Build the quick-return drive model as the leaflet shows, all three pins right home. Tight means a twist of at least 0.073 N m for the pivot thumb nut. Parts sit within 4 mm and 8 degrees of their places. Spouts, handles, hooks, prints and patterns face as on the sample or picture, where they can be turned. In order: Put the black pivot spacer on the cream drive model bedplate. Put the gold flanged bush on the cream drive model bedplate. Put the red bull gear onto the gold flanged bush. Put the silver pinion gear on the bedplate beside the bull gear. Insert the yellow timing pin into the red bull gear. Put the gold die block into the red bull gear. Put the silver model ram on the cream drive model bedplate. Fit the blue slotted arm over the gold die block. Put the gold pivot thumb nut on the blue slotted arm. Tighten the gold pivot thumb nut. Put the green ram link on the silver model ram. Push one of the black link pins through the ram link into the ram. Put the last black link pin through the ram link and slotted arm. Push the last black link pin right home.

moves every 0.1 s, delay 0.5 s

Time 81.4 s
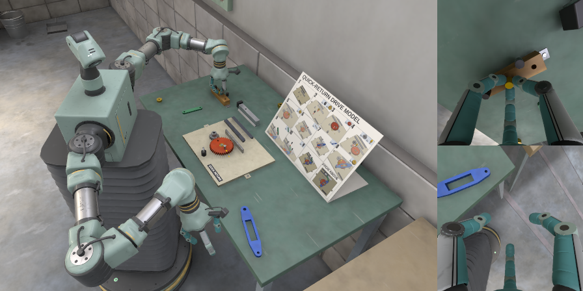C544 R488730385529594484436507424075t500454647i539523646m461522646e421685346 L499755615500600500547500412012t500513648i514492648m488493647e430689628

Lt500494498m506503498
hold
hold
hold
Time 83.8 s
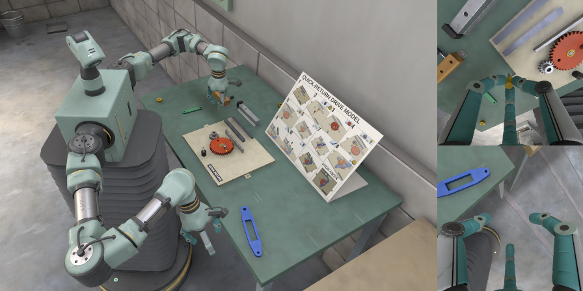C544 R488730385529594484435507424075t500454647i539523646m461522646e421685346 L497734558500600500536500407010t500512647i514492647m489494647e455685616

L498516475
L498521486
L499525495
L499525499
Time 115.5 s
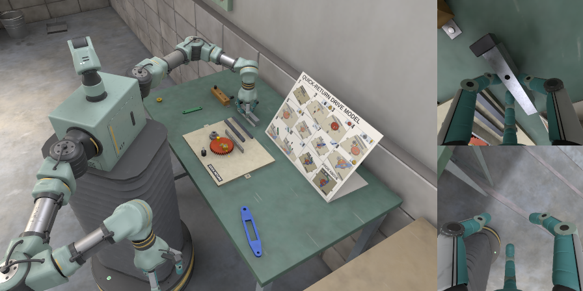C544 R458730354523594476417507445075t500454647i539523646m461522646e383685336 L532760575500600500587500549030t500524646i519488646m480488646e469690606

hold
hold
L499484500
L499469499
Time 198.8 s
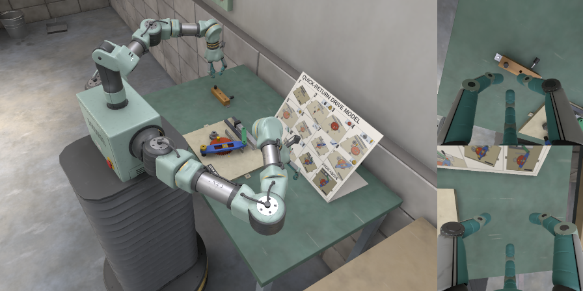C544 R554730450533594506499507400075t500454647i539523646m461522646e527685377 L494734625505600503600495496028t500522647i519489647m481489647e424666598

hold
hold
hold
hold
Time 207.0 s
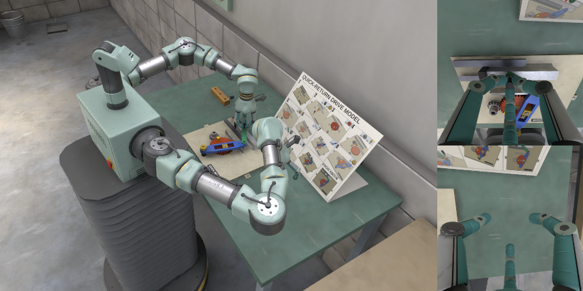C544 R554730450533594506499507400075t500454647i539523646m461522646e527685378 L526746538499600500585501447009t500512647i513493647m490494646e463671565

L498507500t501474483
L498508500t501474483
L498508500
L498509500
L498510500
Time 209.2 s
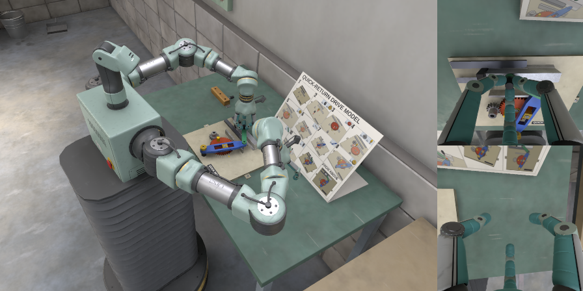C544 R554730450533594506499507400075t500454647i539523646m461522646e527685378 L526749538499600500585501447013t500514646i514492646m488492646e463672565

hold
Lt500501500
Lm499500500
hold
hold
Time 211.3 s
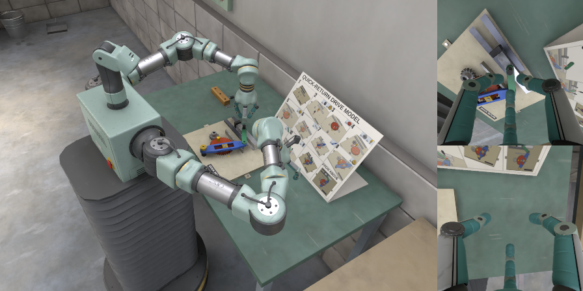C544 R554730450533594506499507400075t500454647i539523646m461522646e527685378 L526736538499600500588500547026t500521646i518489646m481490646e462665565

L498499500500432500500
L498499500500433500500
L498499500500433500500
L498499500501436500500
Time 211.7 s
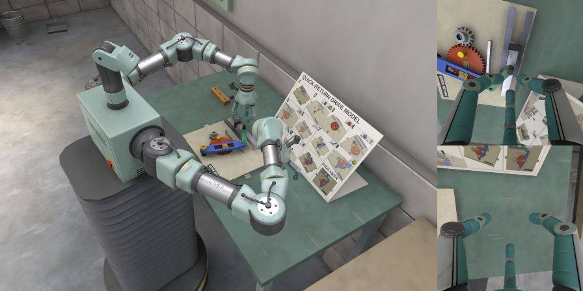C544 R554730450533594506499507400075t500454647i539523646m461522646e527685378 L526736538499600500525500597026t500521646i518489646m481490646e462667566

L499499500501455499500
L499499500500477500500
hold
L498498500
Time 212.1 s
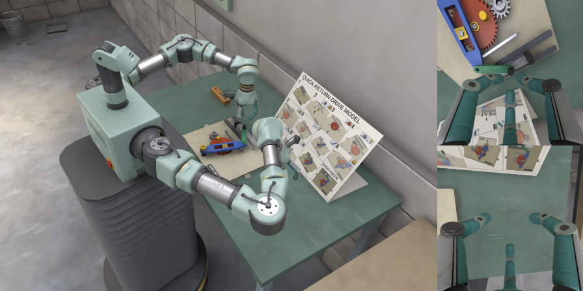C544 R554730450533594506499507400075t500454647i539523646m461522646e527685378 L526736538499600500454500589026t500521646i518489646m481490646e462668566

hold
hold
B499501496
B498503490
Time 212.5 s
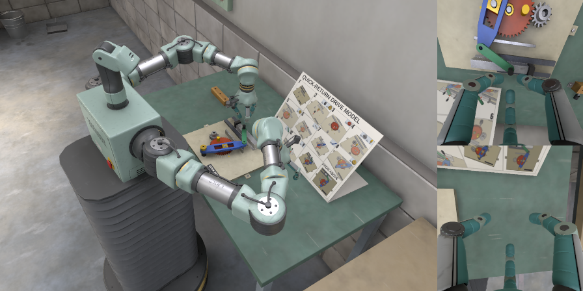C544 R554730450533594506499507400075t500454647i539523646m461522646e527685378 L526736538499600500409499540026t500521646i518489646m481490646e462670567

B497506482
B495508475
B493510467
B492512460
B491515454
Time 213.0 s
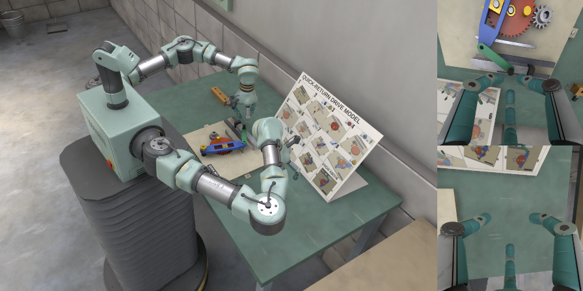C544 R554730450533594506498507400075t500454647i539523646m461522646e527685377 L526736537499600500408499538026t500521646i518489646m481490646e462670566

B490517448
B489518442
B489520437
B488521432
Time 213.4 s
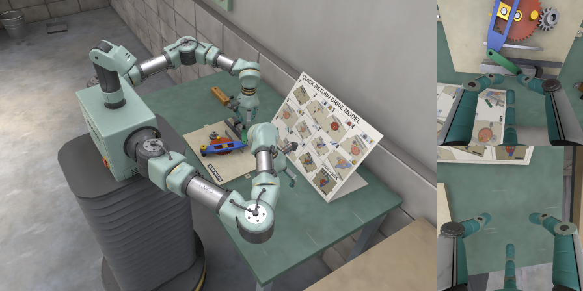C544 R549730441533594504491507401075t500454647i539523646m461522646e516685371 L527736530499600500411499545026t500521646i518489646m481490646e465670564

B487523427
B486524424
B485525421
B485526419
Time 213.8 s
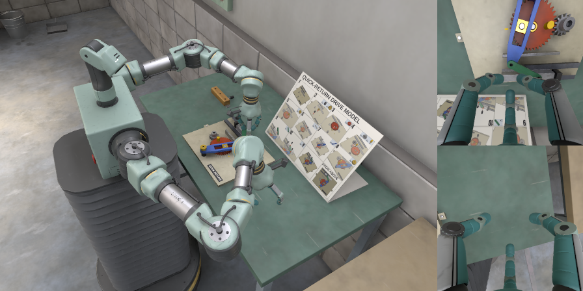C544 R536730423533594499476507403075t500454647i539523646m461522646e493685359 L528736515499600500419499558026t500521646i518489646m481490646e472670558

B485527417
B485527415
B485527415
B485527416
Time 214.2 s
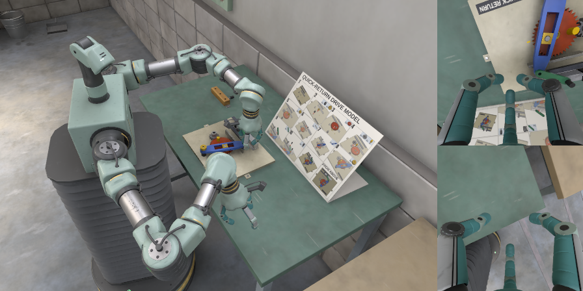C544 R514730402532594492456507411075t500454647i539523646m461522646e458685349 L526736494499600500433499574026t500521646i518489646m481490646e480670547

B485526417
B485526418
B486525420
B486524423
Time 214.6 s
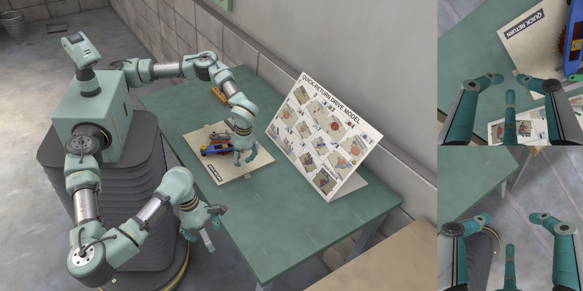C544 R483730385529594484435507424075t500454647i539523646m461522646e416685347 L517736470499600501453499588026t500521646i518489646m481490646e487670534

B487523427
B487522432
B488520437
B489519441
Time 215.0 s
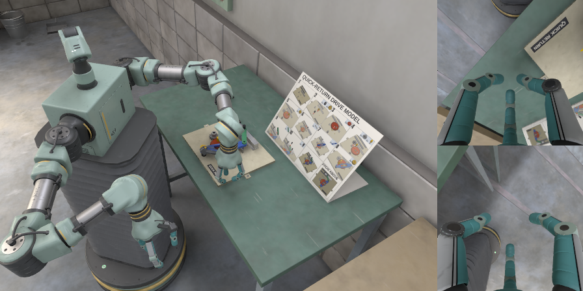C544 R449730375524594477418507443075t500454647i539523646m461522646e374685355 L503736450499600501477499597026t500521646i518489646m481490646e489670519

B491517447
B491515453
B492512460
B494510466
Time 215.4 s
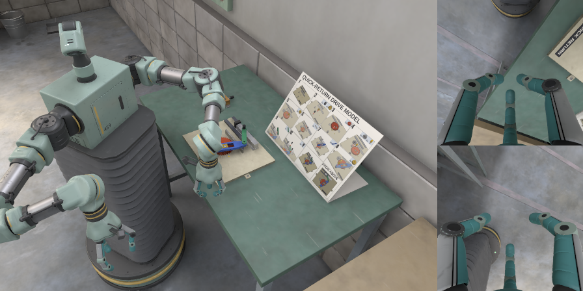C544 R421730374519594473409507460075t500454647i539523646m461522646e340685371 L489736436500600501496499600026t500521646i518489646m481490646e488670505

B495508474
B496506481
B498504489
hold
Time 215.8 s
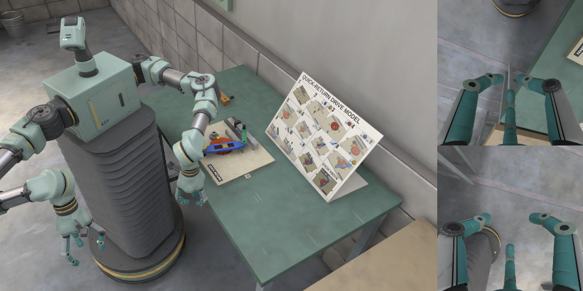C544 R395730378514594470403507477075t500454647i539523646m461522646e318685387 L473736427500600501515499599026t500521646i518489646m481490646e486670496

hold
hold
hold
hold
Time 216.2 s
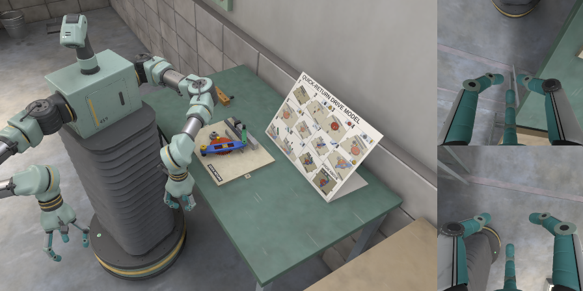C544 R383730382511594469401507486075t500454647i539523646m461522646e307685397 L465736423500600501523499597026t500521646i518489646m481490646e484670491

hold
hold
hold
hold
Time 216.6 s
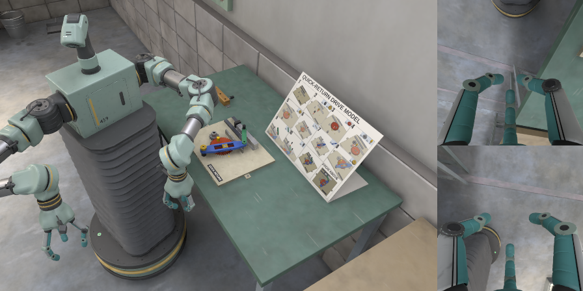C544 R383730382511594469401507486075t500454647i539523646m461522646e307685398 L465736423500600501524499597026t500521646i518489646m481490646e484670490

hold
hold
L505499512499496500500
L512500523498492499500
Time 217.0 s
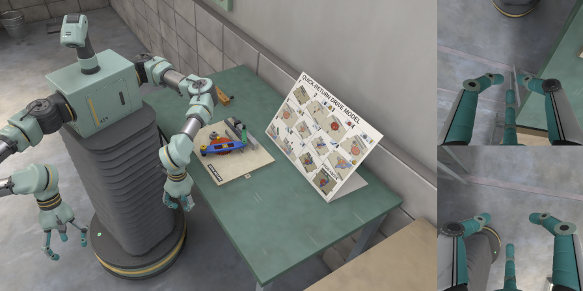C544 R383730382511594468401507486075t500454647i539523646m461522646e307685398 L465736423500600501524499597026t500521646i518489646m481490646e484670491

L520500535496487499500
L523501542496485499500e536515540
L526501546495483498500e538540544
L528502548496481498500
L530502549495480498500e528566547
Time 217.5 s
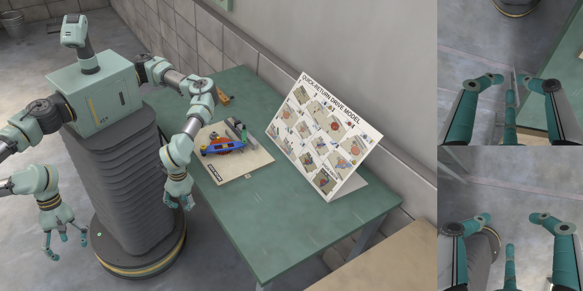C544 R382730382511594469401507486075t500454647i539523646m461522646e307685398 L466736425500600500521500598026t500521646i518489646m481490646e485670491

L531501550495479498500e521561547
L531502553495479498500e516553548
L530501554496479498500e513541550
L529501556497480498500e510533550
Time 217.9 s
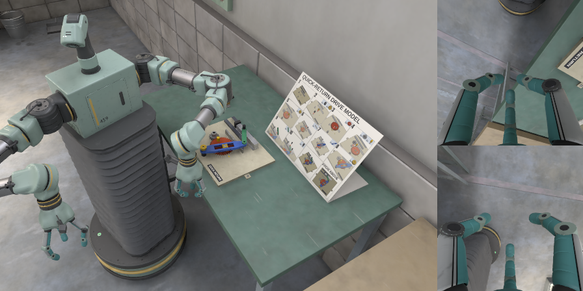C544 R383730382511594468401507486075t500454647i539523646m461522646e307685398 L474736439502600495503505600026t500521646i518489646m481490646e497675505

L528501557497480499500e508525552
L526501559499481500500e506521553
L525500561500482501500e505514556
L523500563501483502500e502509556
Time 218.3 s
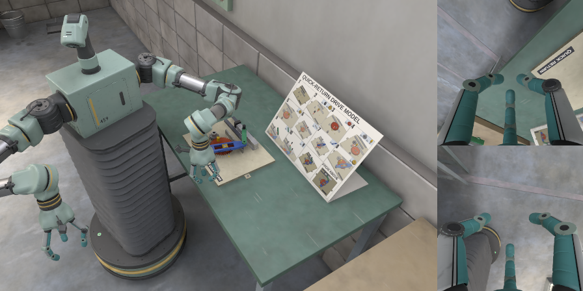C544 R383730382511594469401507486075t500454647i539523646m461522646e307685398 L484737454505599490481511598026t500521646i518489646m481490646e507696522

L521500564502483502500e500506558
L520499565502483503500
L520499566502483503500
L520499566503483504500
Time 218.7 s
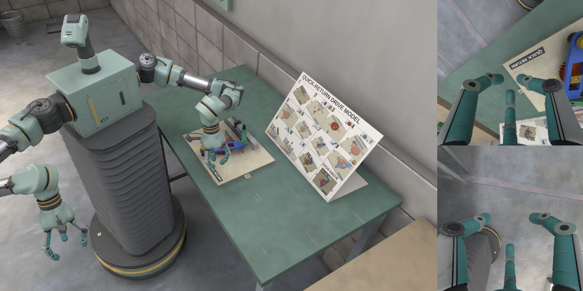C544 R383730382511594469401507486075t500454647i539523646m461522646e307685398 L495738476509599488455515588026t500521646i518489646m481490646e510707542

L520499566503483504500
L519499566503484504500
L519499566503484504500
L517499565502484504500
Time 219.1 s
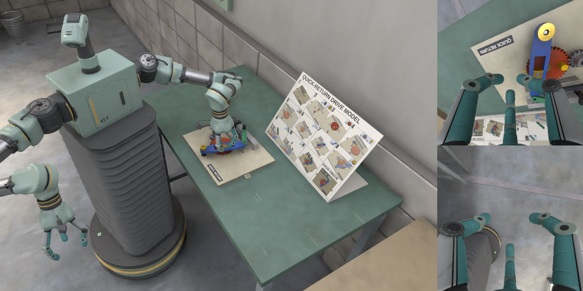C544 R383730382511594469401507486075t500454647i539523646m461522646e307685398 L503738499508599492437512577026t500521646i518489646m481490646e510710563

L515500562502483504500
L512501558502484505500
L508503552502485506500
L505503548501485507500
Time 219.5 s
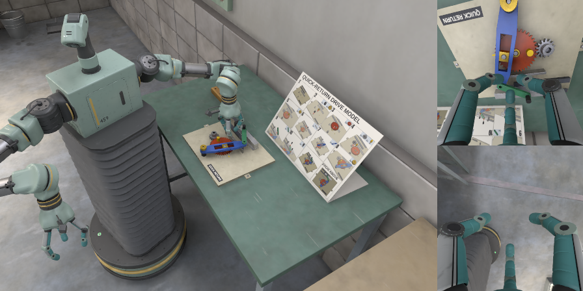C544 R383730382511594468401507486075t500454647i539523646m461522646e307685398 L511738522505600496423506563026t500521646i518489646m481490646e506708586

L501505545500485507500e477505527
L499506545500485508500
L496507547500484509500
L495507549500482510500e474503525
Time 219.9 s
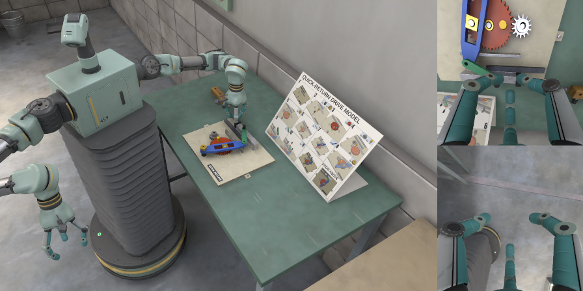C544 R383730382511594468401507486075t500454647i539523646m461522646e307685398 L516739541500600498412501548026t500521646i518489646m481490646e498706605

L493508550500481510500e472500526
L493509550500481511500e473495525
L493509550499482511500e473495523
L493508550499482511500e475496520
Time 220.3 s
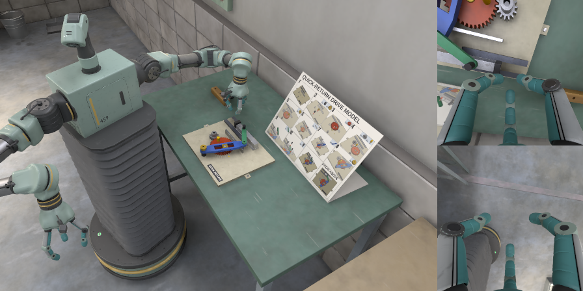C544 R383730382511594469401507486075t500454647i539523646m461522646e307685398 L517741559490599497405491529026t500521646i518489646m481490646e489707616

L494508549499482511500
L494509548500482512500
L497509543500484513500
L499509536499487514500
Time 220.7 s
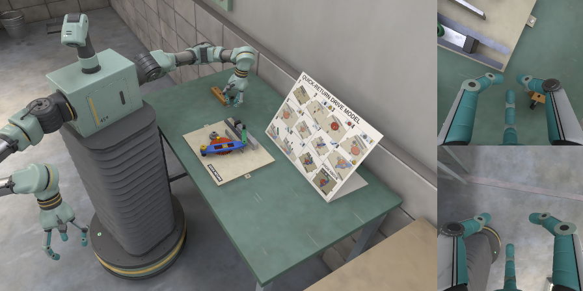C544 R383730382511594468401507486075t500454647i539523646m461522646e307685398 L515744577478597493403479507026t500521646i518489646m481490646e479708625

L502509530498489515500
L504509527498491516500
L505510526498491518500
L506511526498492519500
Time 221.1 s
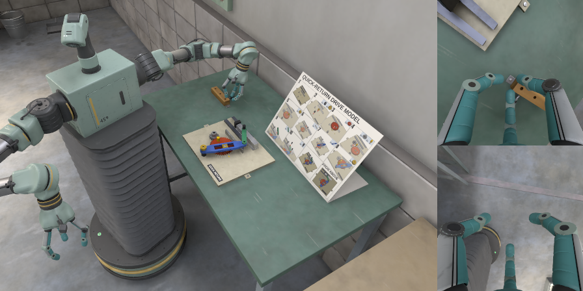C544 R383730382511594468401507486075t500454647i539523646m461522646e307685398 L513748594467593485407465486026t500521646i518489646m481490646e471707632

L506510523498492516500
L505506518499494512500
L502505513499496510500
L501502511499497507500
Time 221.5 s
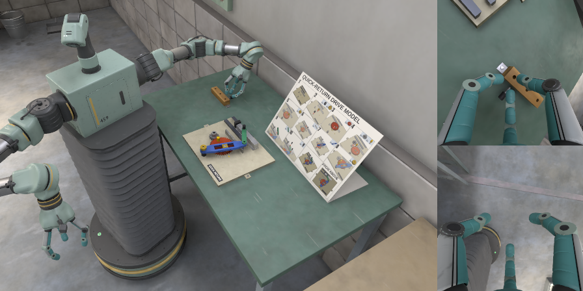C544 R383730382511594468401507486075t500454647i539523646m461522646e307685398 L513751605452585477419447475026t500521646i518489646m481490646e472702632

L501500508500497504500
hold
L499498502
hold
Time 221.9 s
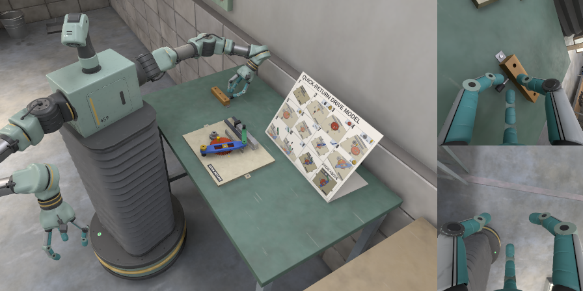C544 R383730382511594468401507486075t500454647i539523646m461522646e307685398 L515754612439573470433432470026t500521646i518489646m481490646e482696626

hold
hold
hold
hold
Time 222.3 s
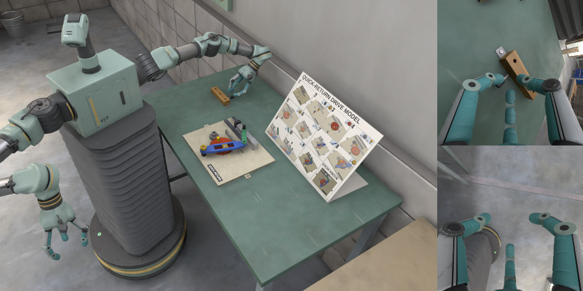C544 R383730382511594468401507486075t500454647i539523646m461522646e307685398 L516755614436569468438428469026t500521646i518489646m481490646e488693621

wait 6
L497506499500501500500e504497496
L496513499500502500500e504500494
L496516499e503504495
L498515499t500498500i498501500m501500500e503509495
L498511500t500496500i496503500m503501500e503508496
L499506500
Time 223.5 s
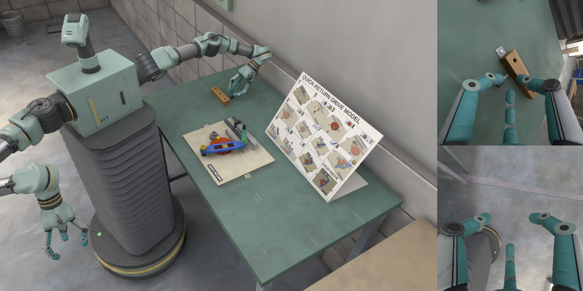C544 R383730382511594468401507486075t500454647i539523646m461522646e307685398 L516755614436570468438428469026t500521646i518489646m481490646e488693621

Lt500496500i496503500m503502500
L498500500t500496500i496502500m503502500
Lt500496500i496502500m503502500
Lt500496501i499500500m499499501
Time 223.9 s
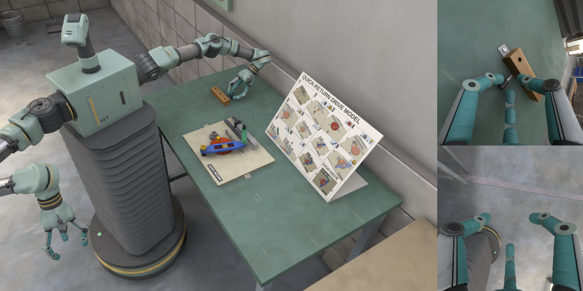C544 R383730382511594468401507486075t500454647i539523646m461522646e307685398 L515760614435569469437428470026t500521646i518489646m481490646e489694620

Lt500496500
Lt500495500
Lt500495500
Lt500495500
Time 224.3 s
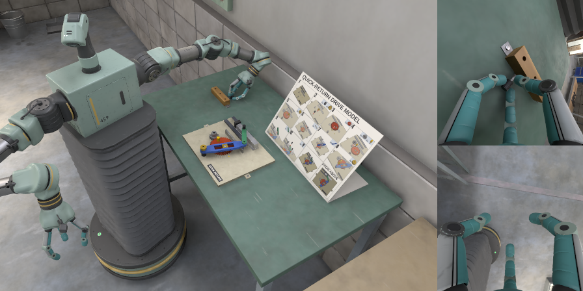C544 R383730382511594468401507486075t500454647i539523646m461522646e307685398 L515762614435570469437428470017t500516646i514492647m484491646e490695619

L498497501t500499499i496502498m504501499
L498493501t500496497i491505496m509504496
L498488501
L499484500t500495497i491505496m509505496e508469494
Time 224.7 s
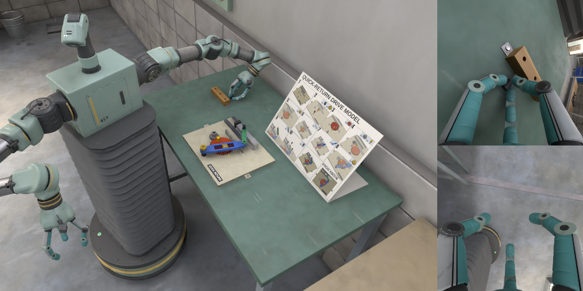C544 R383730382511594468401507486075t500454647i539523646m461522646e307685398 L515762614435570469437428470013t500511647i513493647m484492647e490695619

L498481499m509504496e513461487
L499476499i491503496
L499473499
L499479499m509503496
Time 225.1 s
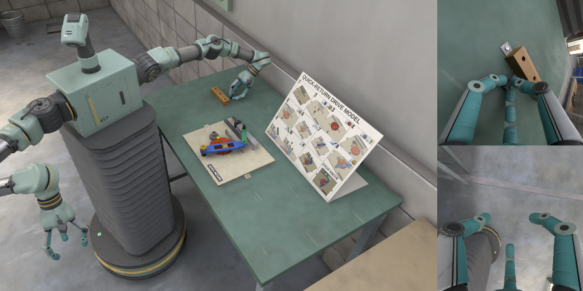C544 R383730382511594468401507486075t500454647i539523646m461522646e307685398 L515762614435569469438428470010t500508646i513493646m485492646e490695619

hold
hold
Li490503495
hold
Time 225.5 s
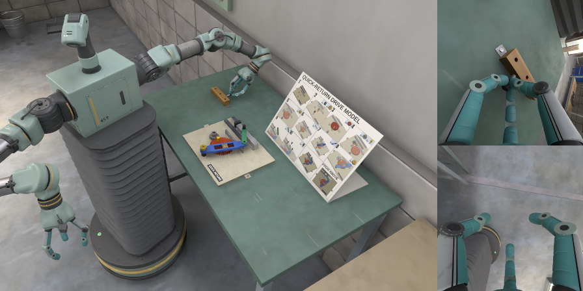C544 R383730382511594468401507486075t500454647i539523646m461522646e307685398 L515756614435569470438428470008t500507645i512495646m486493646e493683616

Lt500497499
hold
Li490502496
hold
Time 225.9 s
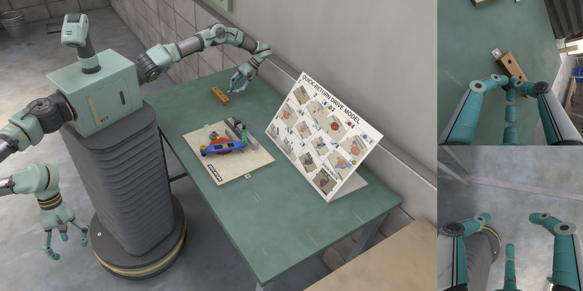C544 R383730382511594468401507486075t500454647i539523646m461522646e307685398 L516751614435570469437428470008t500507645i512495646m486493646e494677614

Lm509502496
Li490503495
hold
hold
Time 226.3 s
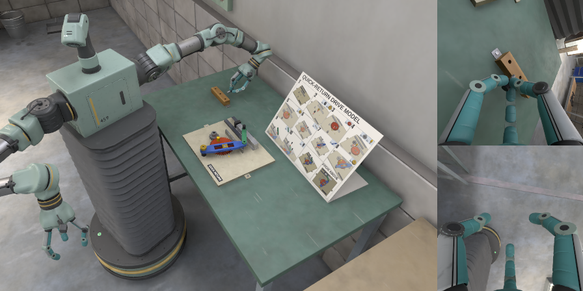C544 R383730382511594468401507486075t500454647i539523646m461522646e307685398 L516751614435570469437428470008t500507645i512495646m486493646e494677614

Lm510503496
hold
L497498499
L497498498t500498499
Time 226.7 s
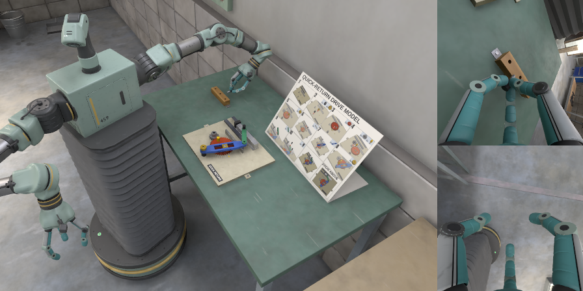C544 R383730382511594468401507486075t500454647i539523646m461522646e307685398 L516751614435570469437428470008t500507645i512494647m486493646e494677614

hold
Li489502495
hold
L498498500
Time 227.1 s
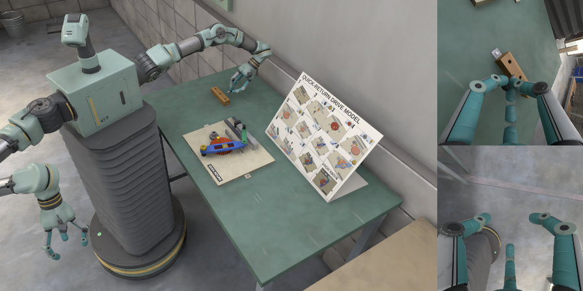C544 R383730382511594468401507486075t500454647i539523646m461522646e307685398 L516751614435570469437428470008t500507645i512494646m485493646e494677614

hold
Lm510502496
hold
hold
